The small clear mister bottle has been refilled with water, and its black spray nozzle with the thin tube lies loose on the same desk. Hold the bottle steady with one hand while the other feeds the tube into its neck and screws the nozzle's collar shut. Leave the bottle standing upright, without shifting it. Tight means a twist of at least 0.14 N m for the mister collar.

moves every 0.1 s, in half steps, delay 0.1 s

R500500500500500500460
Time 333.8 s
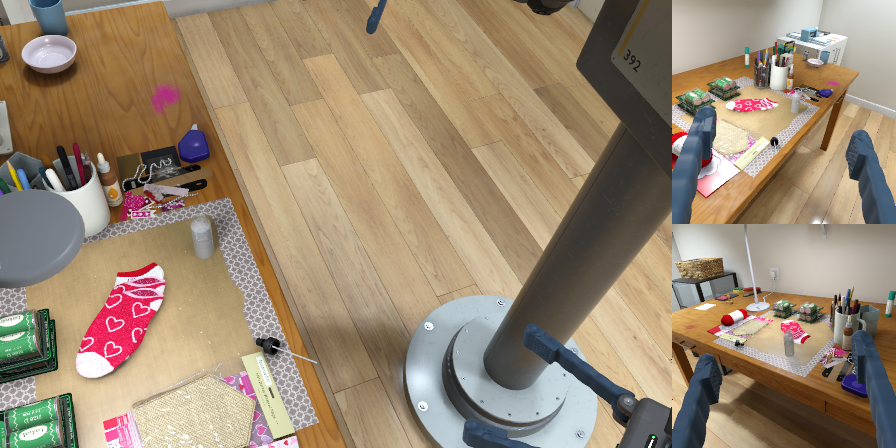C552 R510665493447512416415493552124e624683550 L551655320422521558561505579124e677672302

R498500488500500496460
R495500470500500492460
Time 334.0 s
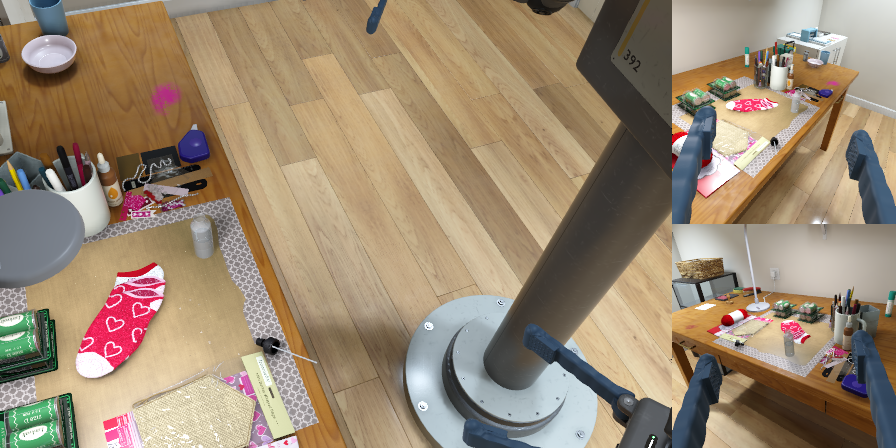C552 R510665493447512416415493552124e624683550 L551655320422521558561505579124e677672302

R488502440501502480500
R483504407503504470460
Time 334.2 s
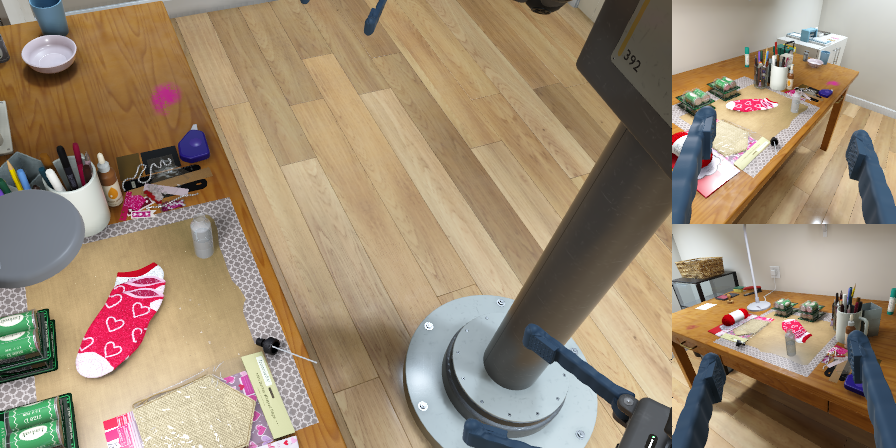C552 R510665489448515416415496552092e623682551 L551655320422521558561505579124e677672302

R480504383504506458460
R479504367504506450460e401462532
